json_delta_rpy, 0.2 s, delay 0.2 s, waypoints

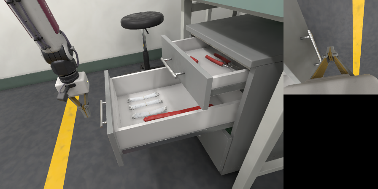R 569 -36 70, 6 -1 -100, 0 100 -1, 0. Camera 18 -207 510, 80 -9 -59, -20 -97 -12

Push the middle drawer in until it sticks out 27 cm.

{"arm": {"position": {"x": -0.3, "y": -63.6, "z": -16.8}, "rotation": {"roll": -0.6, "pitch": -0.1, "yaw": -0.1}, "grip": 0.01}}
